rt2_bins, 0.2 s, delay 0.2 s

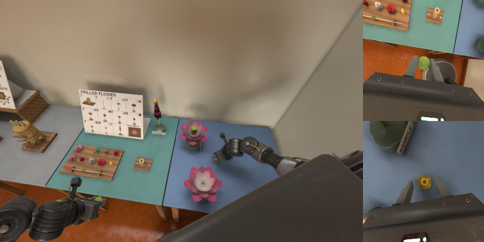R 453 -417 777, 38 5 -92, 13 -99 0, 54. L 401 197 959, 36 -26 -90, -58 -82 0, 29. Base. Head -24 50. Camera 120 -32 1637, 59 -26 -77, -41 -91 0

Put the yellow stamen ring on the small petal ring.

0 128 128 122 128 128 128 130 128 128 128 128 128 128 254 128 128 128 128 128
